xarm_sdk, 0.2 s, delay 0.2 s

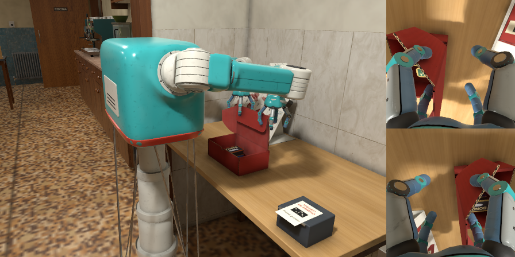R 505 -65 200, 0 0 -100, -65 76 0, 82, tips 0 -47 123, 45 0 123, 0 49 124, -44 0 123. L 496 162 199, -1 0 -100, 59 80 -1, 83, tips 0 48 124, 44 0 123, 0 -49 123, -44 0 123. Base. Camera -308 -997 607, 41 85 -34, 90 -43 -1
right.set_servo_cartesian([505.0, -65.2, 200.0, -179.9, 0.1, -139.2])
right.set_gripper_position(553)
right.move_thumb(0.0, -46.9, 122.9)
right.move_index(45.4, 0.0, 123.3)
right.move_middle(0.0, 48.5, 123.7)
right.move_ring(-43.9, 0.0, 123.3)
left.set_servo_cartesian([495.9, 161.8, 198.6, -179.4, -0.4, 143.5])
left.set_gripper_position(559)
left.move_thumb(0.0, 47.7, 123.5)
left.move_index(44.1, 0.0, 123.2)
left.move_middle(0.0, -48.6, 123.3)
left.move_ring(-44.2, 0.0, 123.2)
base.move(0.0, 0.0, 0.0)

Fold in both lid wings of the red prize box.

right.set_servo_cartesian([488.4, -43.8, 200.2, -180.2, 0.2, -140.3])
right.set_gripper_position(557)
right.move_thumb(0.0, -47.7, 122.9)
right.move_index(49.5, 0.0, 123.0)
right.move_middle(0.0, 49.0, 123.0)
right.move_ring(-47.5, 0.0, 123.1)
left.set_servo_cartesian([481.4, 138.6, 199.3, -179.1, -0.4, 144.7])
left.set_gripper_position(562)
left.move_thumb(0.0, 48.2, 123.3)
left.move_index(50.2, 0.0, 122.8)
left.move_middle(0.0, -49.2, 122.9)
left.move_ring(-47.8, 0.0, 123.1)
base.move(0.1, 0.0, 0.0)
